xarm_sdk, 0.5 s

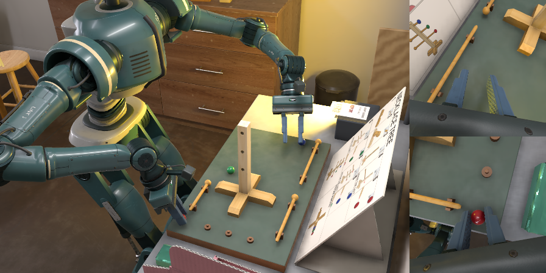R 350 -306 45, 31 14 -94, 42 -91 1, 22. L 532 37 89, 22 -63 -74, -96 -28 -6, 30. Base. Camera 777 -987 853, -37 72 -58, 91 41 -6
right.set_servo_cartesian([349.7, -305.9, 45.1, 179.6, -20.1, 25.0])
right.set_gripper_position(167)
left.set_servo_cartesian([531.9, 36.6, 88.9, -175.8, -41.7, -76.8])
left.set_gripper_position(234)
base.move(0.0, 0.0, 0.0)

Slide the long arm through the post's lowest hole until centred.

right.set_servo_cartesian([349.7, -305.9, 45.3, 179.6, -20.1, 25.0])
right.set_gripper_position(0)
left.set_servo_cartesian([567.6, 123.6, 81.4, -171.3, -29.4, -70.6])
base.move(0.0, 0.1, 0.0)
